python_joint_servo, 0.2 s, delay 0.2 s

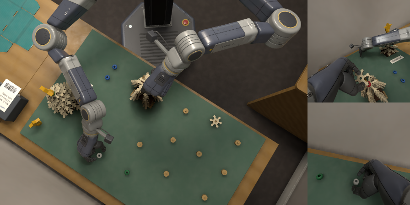R joints 42 75 -86 66 38 -58 92, 706 -306 50, 34 25 -91, 66 -75 5, 20, tips 16 23 125, 15 71 125, 7 44 74, -10 40 66, -21 39 59. L joints 19 102 -75 91 87 -66 44, 472 -87 245, -11 -22 -97, -80 60 -4, 12, tips 16 -26 124, 16 -63 126, 6 -44 68, -10 -41 61, -21 -40 55. Torso joints 513. Base. Camera 651 -78 1173, -12 1 -99, 7 100 0
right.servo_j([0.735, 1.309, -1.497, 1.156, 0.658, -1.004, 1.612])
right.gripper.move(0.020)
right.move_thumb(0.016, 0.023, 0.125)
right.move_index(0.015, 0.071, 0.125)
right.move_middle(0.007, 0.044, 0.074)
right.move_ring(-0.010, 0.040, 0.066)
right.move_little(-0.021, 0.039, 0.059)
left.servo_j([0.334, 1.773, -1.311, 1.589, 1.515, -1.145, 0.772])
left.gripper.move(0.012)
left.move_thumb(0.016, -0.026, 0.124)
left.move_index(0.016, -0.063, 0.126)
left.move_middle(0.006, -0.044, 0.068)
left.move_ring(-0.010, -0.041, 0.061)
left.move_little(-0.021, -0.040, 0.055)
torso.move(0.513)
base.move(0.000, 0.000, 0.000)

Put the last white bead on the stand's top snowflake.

right.servo_j([0.723, 1.273, -1.514, 1.106, 0.631, -0.949, 1.615])
right.move_thumb(0.016, 0.022, 0.125)
right.move_ring(-0.010, 0.040, 0.065)
left.servo_j([0.323, 1.767, -1.335, 1.620, 1.475, -1.130, 0.830])
left.gripper.move(0.000)
left.move_thumb(0.016, -0.032, 0.123)
left.move_index(0.016, -0.058, 0.124)
left.move_middle(0.006, -0.044, 0.069)
base.move(0.000, 0.000, 0.001)
